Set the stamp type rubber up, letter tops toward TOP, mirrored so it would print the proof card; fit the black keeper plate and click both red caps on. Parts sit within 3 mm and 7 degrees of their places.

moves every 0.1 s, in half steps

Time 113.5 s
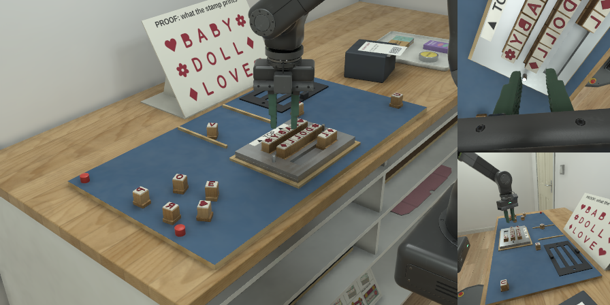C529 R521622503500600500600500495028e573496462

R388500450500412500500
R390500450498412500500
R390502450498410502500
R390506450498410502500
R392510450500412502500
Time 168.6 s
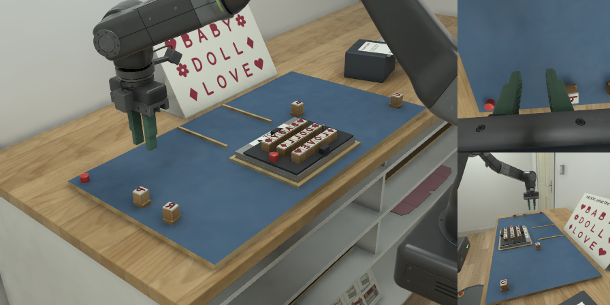C529 R454624494501600500575500433028e529523461

R374510492
R384510493
R411508496
R447504498
R478500500
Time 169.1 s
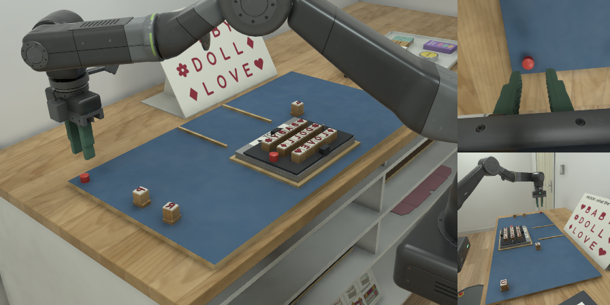C529 R427627492501600500575499433028e512547461

hold
R500498500
hold
hold
R502512502
R502526504
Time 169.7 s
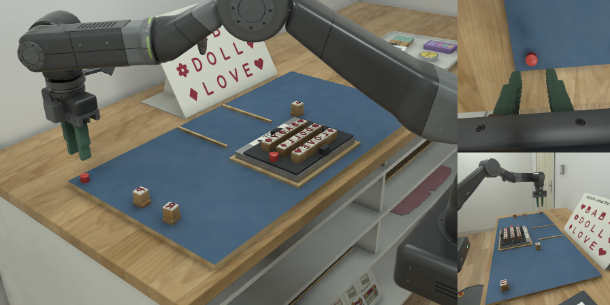C529 R426628492500600500575500433028e511548461

R501534506
R501532506
R502538502
R504542500
R502534500
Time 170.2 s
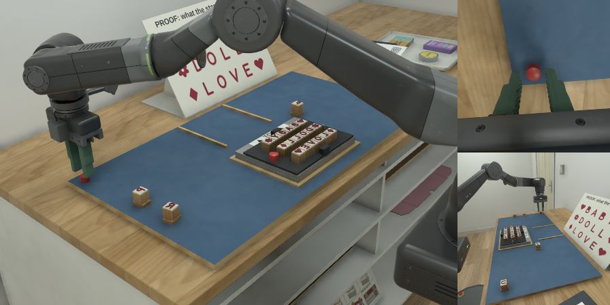C529 R426639493500600500575500433028e509553462

R502520502
R504510502
R504502500
hold
hold
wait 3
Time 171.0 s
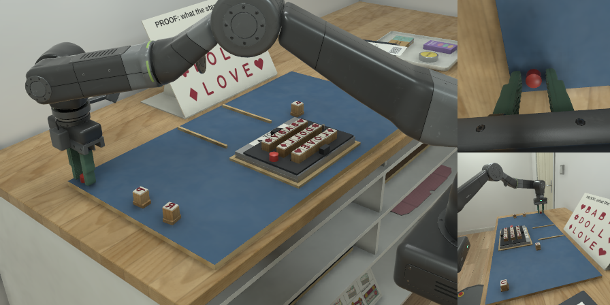C529 R426642493500600500575500433028e509554462

hold
R504496502
hold
hold
R502498500
R502498500500500500472
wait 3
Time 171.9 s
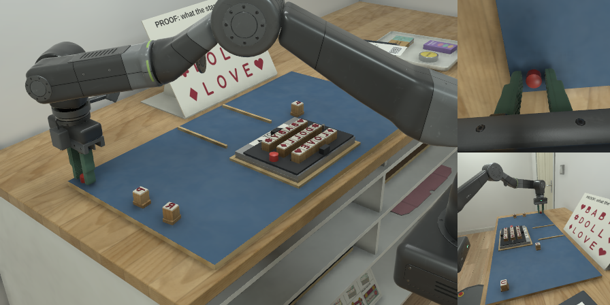C529 R426641493500600500575500433018e509554462

hold
hold
R502484500
R502460500
R508442501
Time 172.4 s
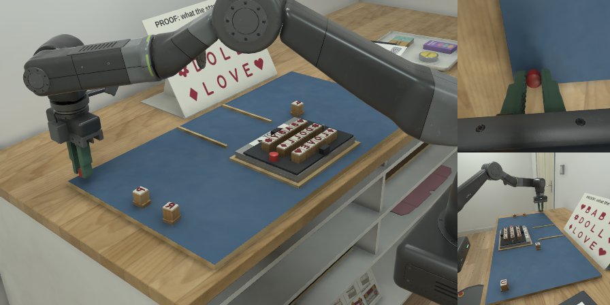C529 R426636493500600500575500433017e509552462

R519436504
R544444513
R575456524
R604474531
R621488535
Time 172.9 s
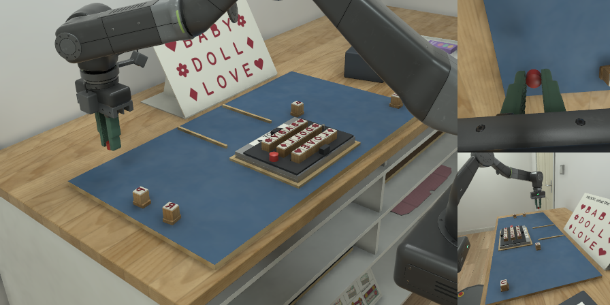C529 R443626498500600500575500433017e521534464

R627496538
R629498540
R629498538
R629498538
R627498538
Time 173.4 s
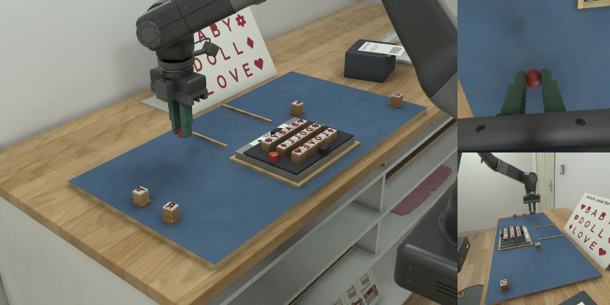C529 R474626508500600500575500433017e540515468

R627498538
R629498538
R629498538
R627498538
R627500538
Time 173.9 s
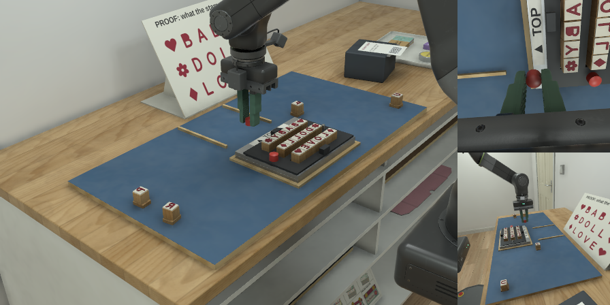C529 R511626519500600500575500433017e558504472

R627502538
R627506538
R623510537
R612510534
R587508526
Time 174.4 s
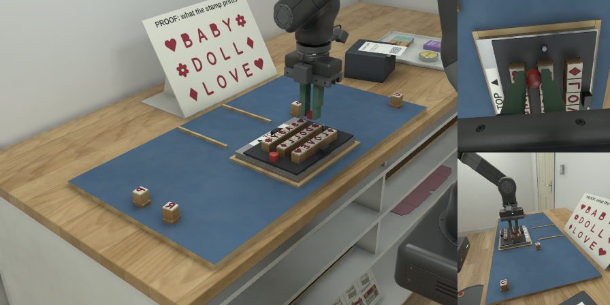C529 R543628528499600500575500433017e573499476

R554504516
R525502507
hold
hold
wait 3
R498500498
